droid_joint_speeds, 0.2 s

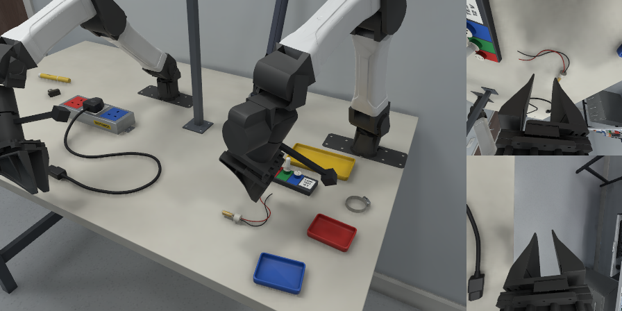R joints 0 46 62 45 61 75, 605 -181 91, 41 49 -77, 80 22 56, 28. L joints 18 18 97 60 67 -70, 386 163 57, -6 -39 -92, 100 1 -7, 36. Camera 905 382 550, -71 -38 -59, -48 88 0

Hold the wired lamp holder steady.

[0.02, 0.00, 0.00, -0.01, 0.00, 0.06, 0.63, 0.01, 0.00, 0.00, -0.11, 0.01, 0.00, 0.52]
